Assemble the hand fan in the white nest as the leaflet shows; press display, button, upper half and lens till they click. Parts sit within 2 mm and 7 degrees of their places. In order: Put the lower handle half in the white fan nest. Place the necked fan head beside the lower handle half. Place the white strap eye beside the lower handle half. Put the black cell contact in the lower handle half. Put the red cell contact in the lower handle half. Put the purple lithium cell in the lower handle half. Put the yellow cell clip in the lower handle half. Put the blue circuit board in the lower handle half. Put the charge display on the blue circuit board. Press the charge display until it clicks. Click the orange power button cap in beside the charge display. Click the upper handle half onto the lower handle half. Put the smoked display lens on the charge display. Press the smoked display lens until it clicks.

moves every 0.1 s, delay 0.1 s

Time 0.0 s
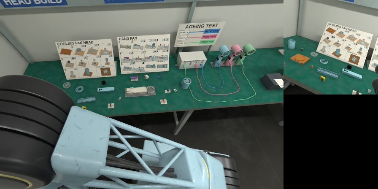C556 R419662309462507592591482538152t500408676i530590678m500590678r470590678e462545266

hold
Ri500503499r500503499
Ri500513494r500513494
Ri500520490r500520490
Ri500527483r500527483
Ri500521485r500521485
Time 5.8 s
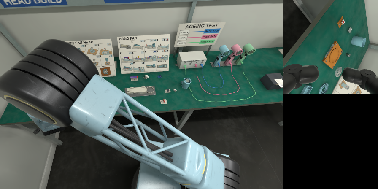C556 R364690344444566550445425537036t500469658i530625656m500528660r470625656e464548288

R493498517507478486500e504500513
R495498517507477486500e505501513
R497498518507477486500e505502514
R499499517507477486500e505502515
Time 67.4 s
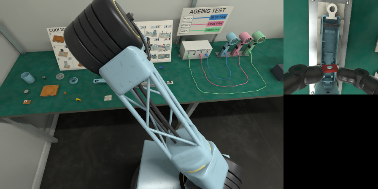C556 R499683409499600508491492599020t500477657i530611668m500519660r470610668e484543313

R500502500
hold
hold
hold
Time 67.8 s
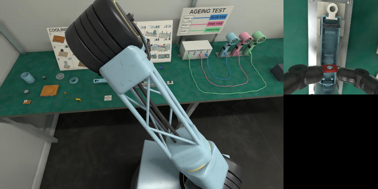C556 R499684409498600508491492599020t500477657i530611668m500519660r470610668e484543314

R501500499505501501500
R501500498508502501500
R500500497507502501500
R500502499e497499495
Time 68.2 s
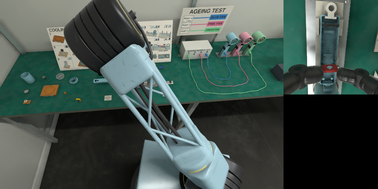C556 R499684408498599515492485599020t500477657i530611668m500519660r470610668e484541313

R500504500e496503499
R500503500e498503501
R500503500
R501504501
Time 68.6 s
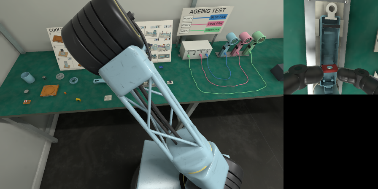C556 R499685408498599516493484598020t500477657i530611668m500519660r470610668e484541311

R500505500
R500505500
R500504499
R500503500
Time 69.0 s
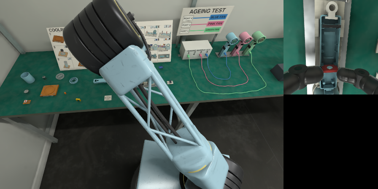C556 R499687408498599516493484598020t500477657i530611668m500519660r470610668e484542313

hold
R500501500
hold
hold
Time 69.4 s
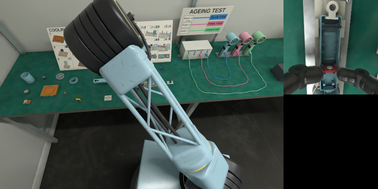C556 R499688408498599516493484598020t500477657i530611668m500519660r470610668e484542313

hold
Rt500501500m500498499
Rt500501500m500499500
Rt500499500m500501500
hold
Rt500498500m500502500
Rt500497500i500502499m500503500r500502499
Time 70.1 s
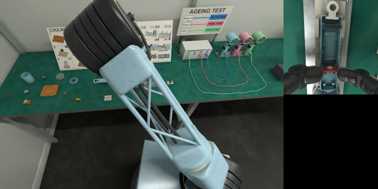C556 R499688408498599516493484598021t500476657i530611668m500520660r470610668e484542313

Ri500508494m500504500r500508495
Ri500510492r500510493
Ri500509492r500509493
Ri500507494r500507494
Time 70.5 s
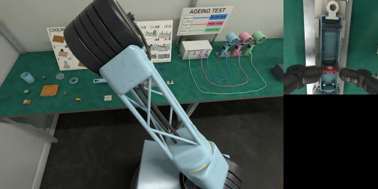C556 R499688408498599516493484598027t500474657i530617663m500524660r470617663e484542313

hold
hold
R501495500t500497501i500501499m500503500r500502499
R501490500501499500500t500494501m500507500
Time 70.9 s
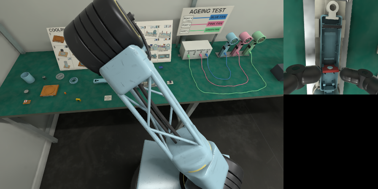C556 R499688408498599516493484598028t500473657i530624657m500524660r470623658e484542313

R500487500503495500500t500490501m500510500
R499488500504491500500t500489505m500511505
R499488503506488500500t500488510m500511510
R499487506507486500500t500490513m500511514
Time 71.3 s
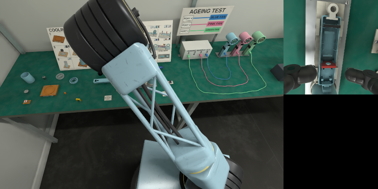C556 R499684408496598519487481597046t500465659i530624657m500534662r470625657e487538311

R497487509508484500500t500490513m500510512e520484499
R496489512507483500500t500493508m500507507e520487502
R494491514507482499500m500503503
R494493516507482498500
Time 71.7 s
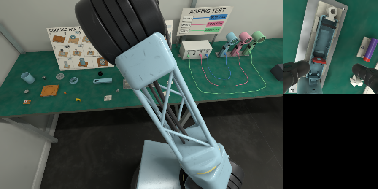C556 R497679412492596527466471590074t500451675i530624657m500548677r470625657e494532310

R494494516507482497500
R493496517505482496500t500499500
R493497518504482495500
R493498518503482495500
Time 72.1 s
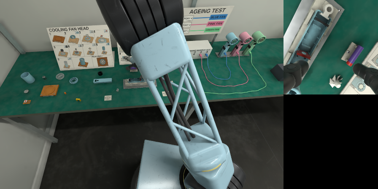C556 R494676420488594533441467573077t500449676i530624657m500549678r470625657e501531315

R493500518503482494500
R494500519503482494500e500507511
R492501518504482494500e500507511
R492500518504482494500e501507511
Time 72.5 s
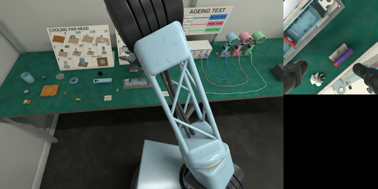C556 R492676426488594533423470557077t500449676i530624657m500549678r470625657e502533318

R493501517503483494500
R492503518502483493500
R493505517501483492500
R494506517501483491500
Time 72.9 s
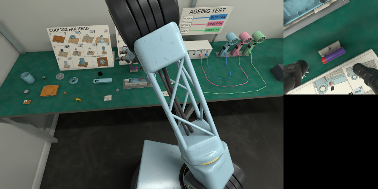C556 R488677433488593534409476535077t500449676i530624657m500549678r470625657e501536323

R494508515500483491500
R494510513500484490500
R495512511501485491500
R496512507501487492500
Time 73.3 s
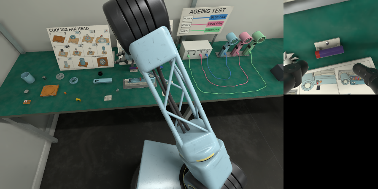C556 R486680439492595531401488512077t500449676i530624657m500549678r470625657e498542328

R499511504501489493500e490511504
R499509502500491494500e491509502
R499509501500494496500e494507503
R501507501e498504502
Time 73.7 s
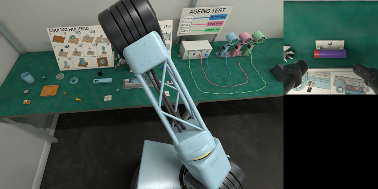C556 R485685442497595531400498495077t500449676i530624657m500549678r470625657e495547330

R501505500e499503501
R500503499e499502501
hold
hold
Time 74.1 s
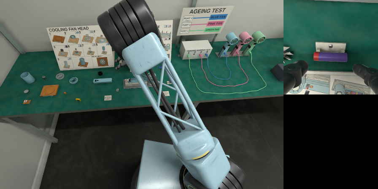C557 R485687442498595531400500493077t500449676i530624657m500549678r470625657e494548331

hold
R500503500500499500500
R500506500
R501510501
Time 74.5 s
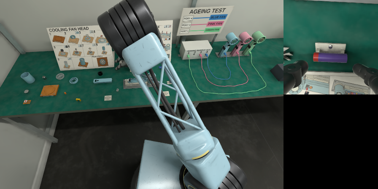C556 R485688442498595531400500492077t500449676i530624657m500549678r470625657e494549331

R500513500
R500512500
R500509500
R500506500
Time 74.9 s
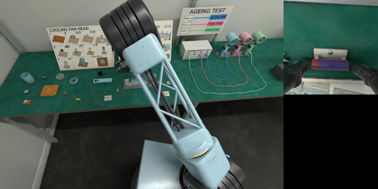C556 R485693442498595531400500492077t500449676i530624657m500549678r470625657e494551333

R500504500
R500502500
R500501500
Rt500503499m500496499
Rt500505496m500495496
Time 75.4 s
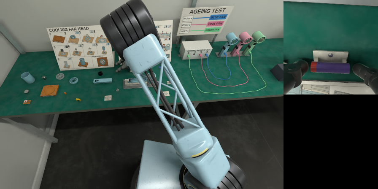C556 R485694442498595531400500492077t500449676i530624657m500549678r470625657e494552334

Rm500495496
Rt500506493m500495493
Rt500505493m500495493
Rt500505492m500496492
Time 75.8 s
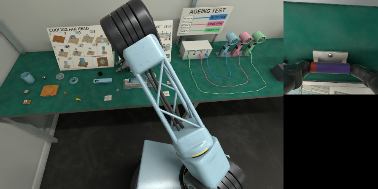C556 R485695442498595531400500492065t500454672i530624657m500542673r470625657e494552334

Rt500502500i500499501m500498501r500499501
Rt500503503i500495504m500494503r500495504
Ri500493506r500493506
Rt500504500i500492506m500492498r500493506
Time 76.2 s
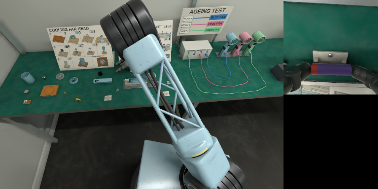C556 R485695442498595531400500492062t500457668i530623658m500542671r470623658e494552334

Ri500492506r500492506
Rt500505498i500492506r500492506
Ri500492505r500493505
Ri500492505r500493504
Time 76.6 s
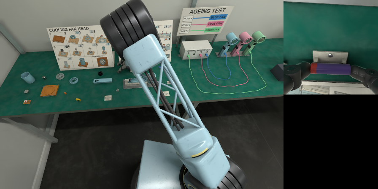C556 R485695442498595531400500492061t500456669i530613666m500540670r470613666e494552334

R500497500i500492505r500495503
R501494499i500494504r500496503
R501488499500499500500t500504499i500494503r500495503
R501483499r500497501
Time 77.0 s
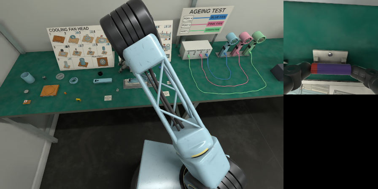C556 R485694442497595531400500492061t500457669i530604672m500541670r470607671e494551334

R500475498500496501500r500500499
R499468494500492501500r500498500e515478488
R498463483501489502500r500497502e521468481
R495464470502487502500e525462474
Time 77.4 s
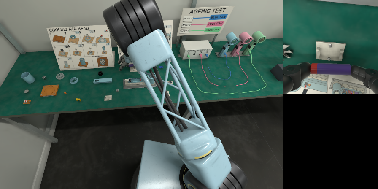C556 R485685441495595531401499486061t500457669i530600674m500541670r470603672e498545330

R493473456503486502500e528460471
R492485447503485501500e527464470
R490494442502485500500e520470471
R489498441500486498500e514476472
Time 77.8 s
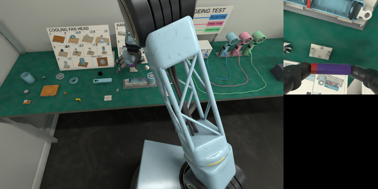C556 R482673425487593533405498467061t500457669i530600674m500541670r470601674e508530319

R488500441499486497500e510479473
R488501442499486496500e507482473
R489503442497485495500e501486474
R489507445495485493500
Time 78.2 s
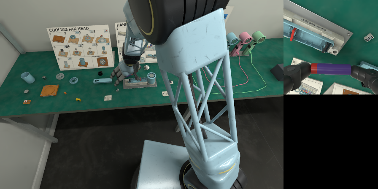C556 R477673401484594531414502449061t500457669i530600674m500541670r470600674e513521308

R490519453491486491500
R492529464488488490500
R495535478487490490500
R497533489488491491500
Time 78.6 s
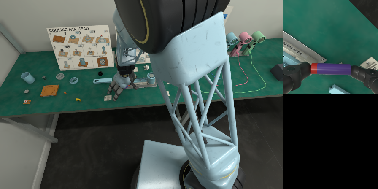C556 R474680382489598519426505433061t500457669i530600674m500541670r470600674e508521303

R498528496489493493500e477524521
R500522499491495495500
R500517500494497496500
R500513500496498498500
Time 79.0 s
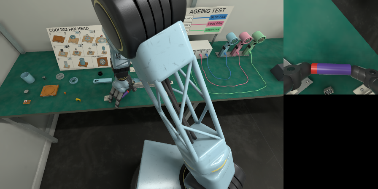C556 R473691378498600503434501425061t500457669i530600674m500541670r470600674e499529311

R500510500
R501507500
R500504500
hold
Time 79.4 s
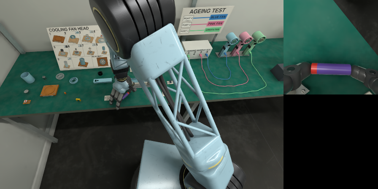C557 R473696378500600499435500424061t500457669i530600674m500541670r470600674e497533314

R500501500
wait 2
Rt500502499m500497499
Rt500499500m500499500
R500500500t500499501m500500501
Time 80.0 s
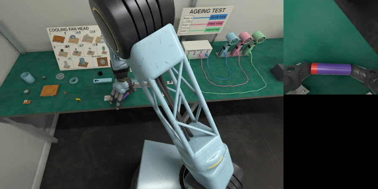C556 R473696378500600500435500424061t500457669i530600674m500541670r470601674e497533315

Rt500499502m500501502
Rt500499503m500501503
Rt500499503m500501503
Rt500495507m500502506
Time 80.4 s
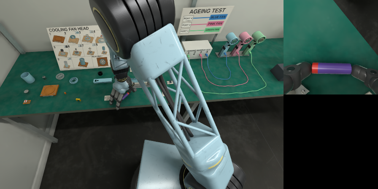C556 R473696378500600500435500424064t500457670i530600674m500543672r470601674e497533315

Rt500494506
Rt500493506m500503505
Rt500492504m500505503
R500505500t500491502
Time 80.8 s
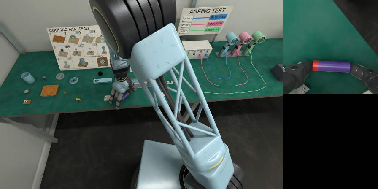C556 R473695378500600500435500424062t500457675i530600674m500542677r470601674e497532314

R500503500t500490502m500506502
R501501500t500490501m500507501
R501500500t500491500
R500500500m500507500
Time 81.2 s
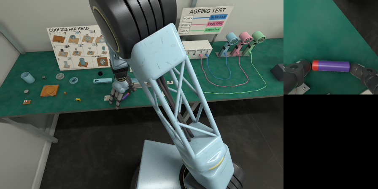C556 R473694378500600500435500424069t500451677i530600674m500543679r470601674e498532314

Rt500497499i500525483m500502500r500524483
R500499500t500503499i500523486m500494499r500522485
Rt500506499i500509495m500490499r500508494
Rt500506499i500492505m500492499r500494505
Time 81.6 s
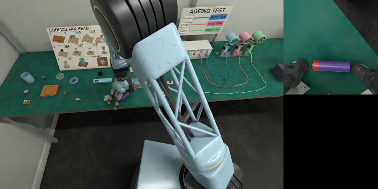C556 R473694378500600500435500424077t500446677i530618662m500546678r470618663e498532314

Rt500505499i500492506m500495498r500492506
Ri500492505r500492505
Rt500501499i500511491m500507500r500510492
Ri500513490m500509500
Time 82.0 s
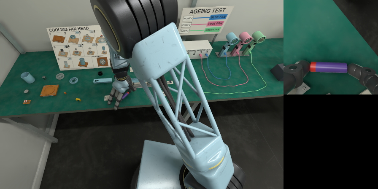C556 R473694378500600500435500424063t500452675i530611667m500538677r470610668e498532314

Ri500511492m500507500r500512490
R500498500i500505496m500502500
R500493500
R500489500500501500500t500502496m500497496
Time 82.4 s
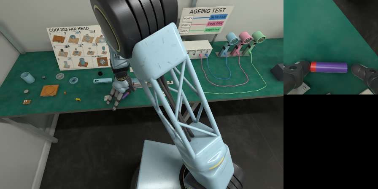C556 R473694378500600500435500424071t500452675i530624658m500546677r470621660e498532314

R501491500500505500500t500506491m500494491
R501495500499510501500t500508487m500491487
R500498500498515501500t500510487m500491488
R500498500498517501500t500509491m500491492e495501498
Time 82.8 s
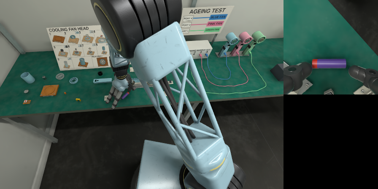C556 R473691378499600499429498430054t500460665i530624657m500537665r470620661e499530312

R500499500498519501500m500490496
R500499500498520501500t500503498m500490499
R501499501497520501500t500502500m500495500
R500499500497520501500t500503501m500495500
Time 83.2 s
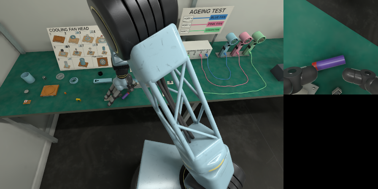C556 R473690378497600497414496449035t500468657i530624657m500527660r470620661e497531311

R501499500497520501500t500504501e496502499
R501499500497520501500t500504501
R501499500497520501500t500506501
R501499501497520500500t500502500i500498501m500498499r500504497
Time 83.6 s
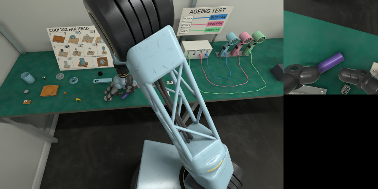C556 R473690378495600494403493475027t500471657i530624657m500522660r470620661e496532311

R501499501496520500500t500499500i500501500m500500501r500504496
R501500500496520500500t500502500m500500501r500504496e495504500
R501501500496520500500t500501499i500501500m500498499r500502498
R500501500496519500500t500501500m500500499r500502499
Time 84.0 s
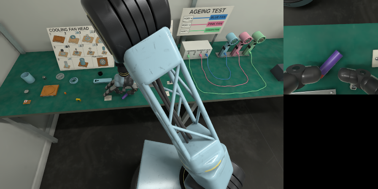C556 R473690378492599491400493504025t500473658i530625657m500522660r470623658e495533311

R501500501496520500500t500502500m500501500
R501501501496520500500m500501501
R501501499496520499500e493504500
R500501500496519499500r500502498
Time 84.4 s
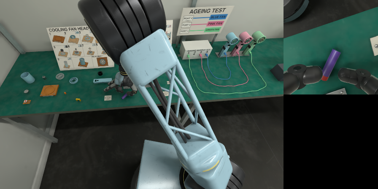C556 R473690378489599488405494532023t500475658i530624657m500521660r470624658e493534312

R500501500496518499500i500500499
R501501500496515500500
R501500500497513500500i500501499
R500500501498510499500e495503499
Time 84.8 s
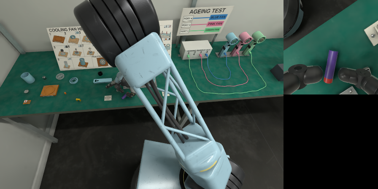C556 R473691378487598485417498555022t500476658i530623658m500521660r470623658e491536312

R500500500498507499500
R499501499499504500500
R501500500
R501500500500501500500
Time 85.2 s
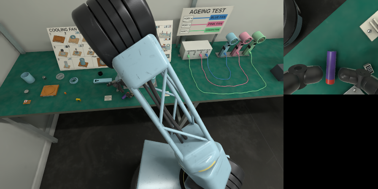C556 R473691378486598484423500564022t500476658i530625657m500521660r470623658e490537312

hold
hold
hold
R500502501
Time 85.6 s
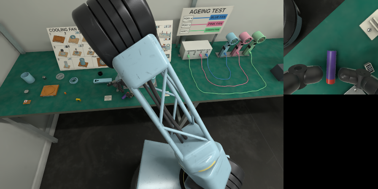C556 R473691378486598484424500565022t500476658i530625657m500521660r470623658e490537312

R500505502500499500500
R500510502
R500512502
R500512501
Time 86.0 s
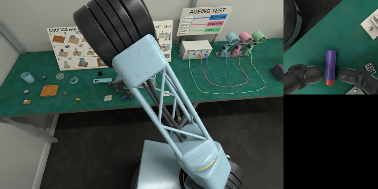C556 R473694379487598484423500564022t500476658i530625657m500521660r470623658e489538314

R500509500
R501507500
R500504500
R500502500
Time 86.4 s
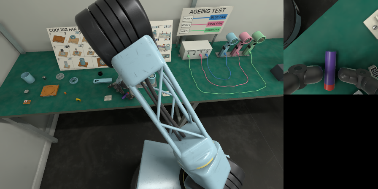C556 R473697379487598484423500564022t500476658i530625657m500521660r470623658e489540316

hold
Rt500502500m500498500r500502498
Rt500505500m500495500
Rm500495500
Rt500504500m500495500r500502498
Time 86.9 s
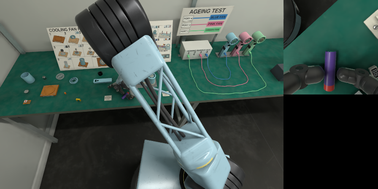C556 R473698379487598484423500564017t500479658i530625657m500518660r470623659e489541317

Rt500503500m500495500
Rt500503500m500495500
Rt500499500m500498500
Rt500501499i500498502m500497498r500502498
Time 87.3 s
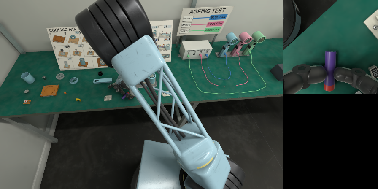C556 R473697379486598484423500564010t500481659i530625657m500515661r470622660e489540317

Rt500502498i500493506m500495497r500498502
Ri500493506r500495504
Rt500504498i500492506m500494497r500493505
Ri500492506r500494504
